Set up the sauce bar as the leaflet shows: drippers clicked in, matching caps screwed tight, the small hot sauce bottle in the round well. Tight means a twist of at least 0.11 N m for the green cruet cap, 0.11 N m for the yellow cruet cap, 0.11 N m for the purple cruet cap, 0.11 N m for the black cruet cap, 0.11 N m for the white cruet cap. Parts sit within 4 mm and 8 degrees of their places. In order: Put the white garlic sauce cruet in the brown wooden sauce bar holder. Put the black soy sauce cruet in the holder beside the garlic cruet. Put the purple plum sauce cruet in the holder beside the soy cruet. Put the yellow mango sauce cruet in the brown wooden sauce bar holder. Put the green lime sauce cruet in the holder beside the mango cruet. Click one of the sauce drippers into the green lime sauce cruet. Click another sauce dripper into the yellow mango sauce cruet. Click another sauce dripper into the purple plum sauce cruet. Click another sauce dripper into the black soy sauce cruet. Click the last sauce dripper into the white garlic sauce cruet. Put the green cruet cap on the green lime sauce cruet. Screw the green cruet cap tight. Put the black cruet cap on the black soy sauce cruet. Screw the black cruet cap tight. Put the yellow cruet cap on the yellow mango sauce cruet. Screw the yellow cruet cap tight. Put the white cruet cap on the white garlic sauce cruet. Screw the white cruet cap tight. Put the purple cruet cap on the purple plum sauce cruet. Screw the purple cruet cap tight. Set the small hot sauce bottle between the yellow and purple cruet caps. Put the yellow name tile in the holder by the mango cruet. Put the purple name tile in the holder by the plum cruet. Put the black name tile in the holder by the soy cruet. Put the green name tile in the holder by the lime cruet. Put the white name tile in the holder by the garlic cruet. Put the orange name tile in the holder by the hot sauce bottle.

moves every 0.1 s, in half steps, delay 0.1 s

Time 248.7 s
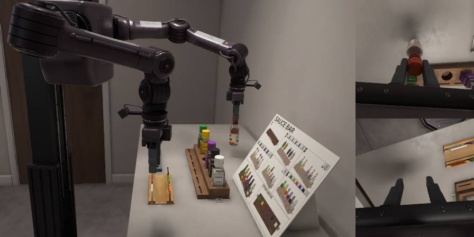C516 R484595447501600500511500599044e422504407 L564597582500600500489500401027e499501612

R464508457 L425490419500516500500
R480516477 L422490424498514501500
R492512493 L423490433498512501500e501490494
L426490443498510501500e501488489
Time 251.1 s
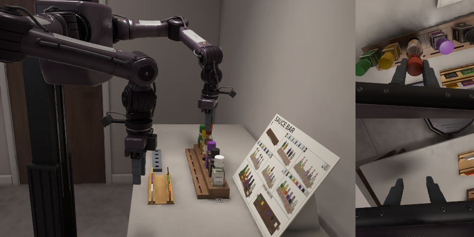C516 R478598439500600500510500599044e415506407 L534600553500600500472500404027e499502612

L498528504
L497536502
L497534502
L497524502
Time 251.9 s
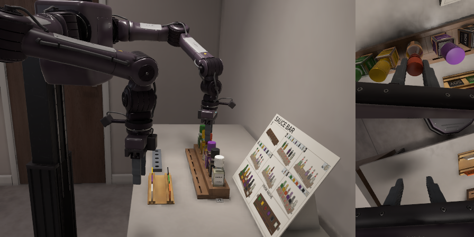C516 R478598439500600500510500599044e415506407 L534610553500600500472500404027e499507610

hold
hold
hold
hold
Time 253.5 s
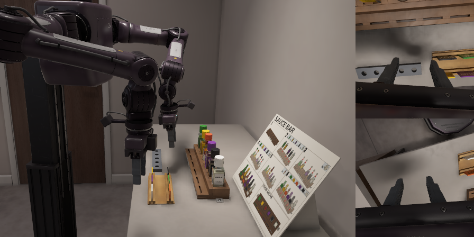C516 R478598439500600500511500599044e415506407 L494614543513599499495500400059e499516607

L438520429501486492500e505520385
L447520427500486493500e498506383
L459520433500488493500e490500392
L473522455499492496500e489498423
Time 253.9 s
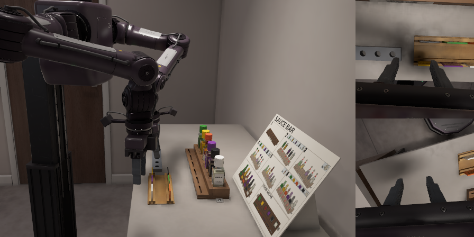C516 R478598439500600500510500599044e416506407 L482619527519598501505500400059e499519582

L487522477e491502459
L496514495
L498504504500500500500
hold
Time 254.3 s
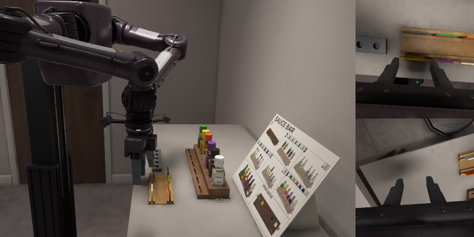C516 R478598439500600500511500599044e416506407 L479623522521598502508500400059e498519577

hold
L497516500
L499532498
L501536502
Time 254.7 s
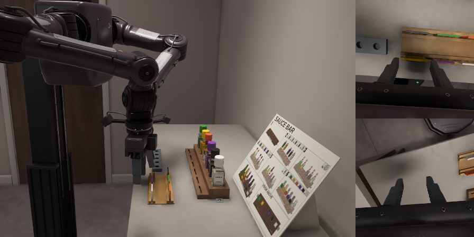C516 R478598439500600500510500599044e416506407 L479625522521598502508500400059e497520576

L500536503
L498530504
L498522504
L498512501
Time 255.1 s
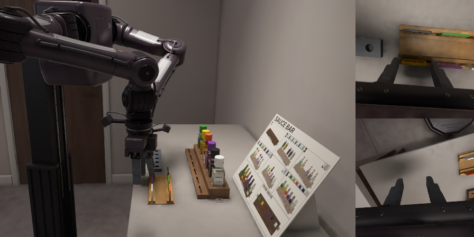C516 R478598439500600500510500599044e416506407 L480633522521598502508501400059e496525575

hold
hold
L500498503500500500460
L500498503500500500460
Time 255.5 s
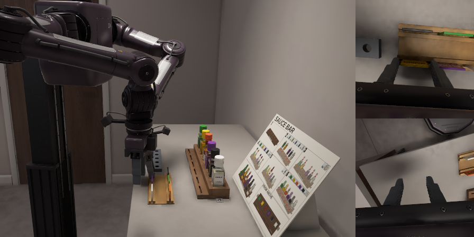C516 R478598439500600500510500599044e416506407 L480634522521598502508500400059e496526575

L500498503500500500460
hold
hold
L497498502499500498460
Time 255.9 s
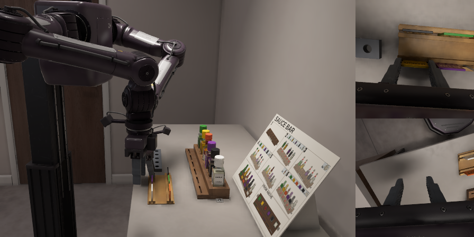C516 R478598439500600500510500599044e416506407 L480634522521598502508501400049e496525575

L497498502499500498490
L497500502500500500490
L498500501500500500490
hold
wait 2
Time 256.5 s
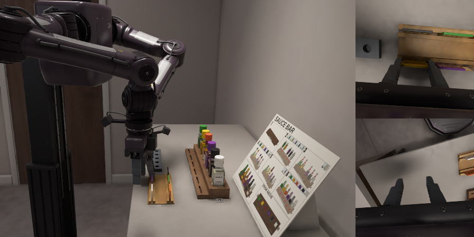C516 R478598439500600500510500599044e416506407 L480634522521598502508500400048e496525575

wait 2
L497470510
L498444524
L502452559
L509476594e520466578
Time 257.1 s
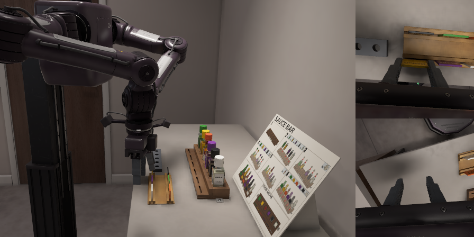C516 R478598439500600500510500599044e416506407 L480627526521598501508500400048e497522578

L521488607e515464592
L530492605e508464600
L544494597
L558494589e487476611
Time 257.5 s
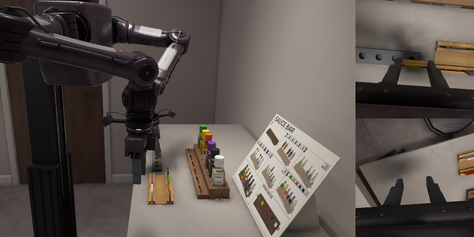C516 R478597439500600500510500599044e416506407 L487624551521598502508500400048e500512604

L570494578e476490614
L579494568e468502603
L584494557
L584496544
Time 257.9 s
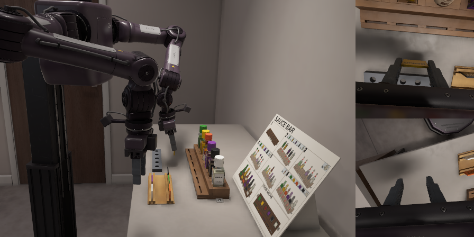C516 R478598439500600500510500599044e416506407 L502623564521598502508500400048e495511622

L572498531
L553502517
L530510510
L512518506
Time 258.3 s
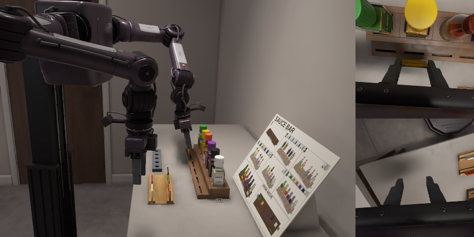C516 R478598439500600500510500599044e415506407 L517623570521598502508500400048e493509628

L504512505
hold
hold
L498500501
L498502501
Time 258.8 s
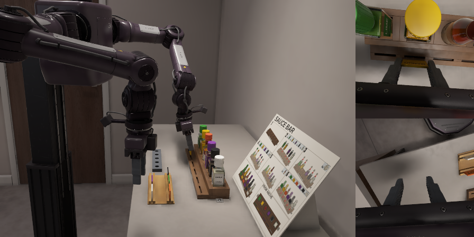C516 R478598439500600500510500599044e415506407 L518626570521598502508500400048e493511627

L501512502
L506520501
L504522502
L500520503e499520496
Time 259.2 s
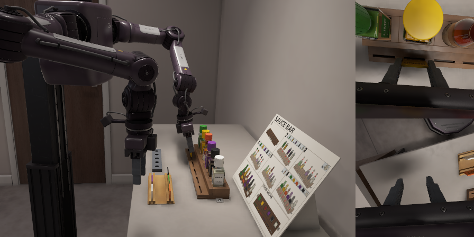C516 R478598439500600500510500599044e415506407 L518628570521598502508500400048e493512626

L497520502e496526501
L498518504e496524501
L498510501e497514500
L498502501
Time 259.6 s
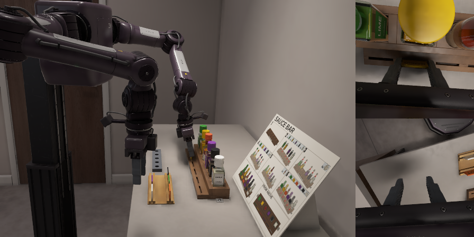C516 R478598439500600500510500599044e415506407 L519633570521598502508500400048e493517626

hold
hold
L498502501500500500510
L498502501500500500509
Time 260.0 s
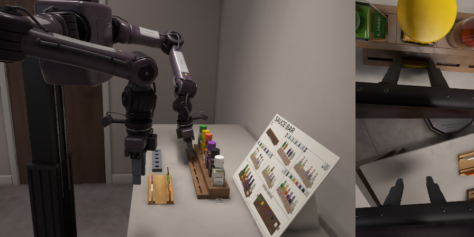C516 R478598439500600500510500599044e416506407 L519633570521598502508500400048e493517626

hold
hold
hold
hold
